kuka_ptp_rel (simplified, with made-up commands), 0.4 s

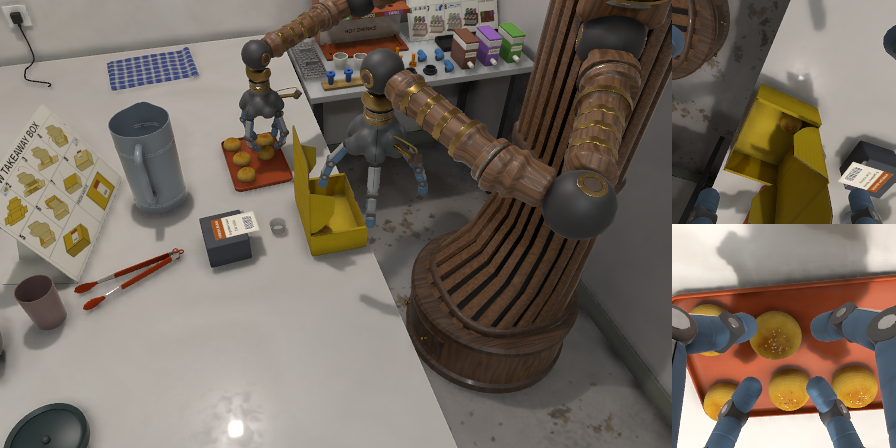R joints 50 66 -90 85 66 -87 -8, 737 -313 824, 0 0 -100, 72 70 0, 67, tips 0 -43 179, 43 0 179, 0 43 179, -43 0 179. L joints 58 80 -83 124 87 -98 -45, 566 231 1046, 0 -6 -100, 33 94 -5, 195, tips 0 109 179, 110 0 179, 0 -110 179, -110 0 179. Torso joints 348. Base. Camera 876 1126 1836, -18 -70 -69, -97 25 0

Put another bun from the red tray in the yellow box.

R: PTP_REL {A1 -0.11, A2 -1.97, A3 -0.95, A4 -3.11, A5 -1.66, A6 2.31, A7 -2.71}
R: GRIP(60.4)
R: SET_thumb({thumb_x 0.0, thumb_y 3.1, thumb_z -1.0})
R: SET_index({index_x -5.2, index_y 0.0, index_z -1.0})
R: SET_middle({middle_x 0.0, middle_y -4.4, middle_z -0.9})
R: SET_ring({ring_x 4.1, ring_y 0.0, ring_z -0.9})
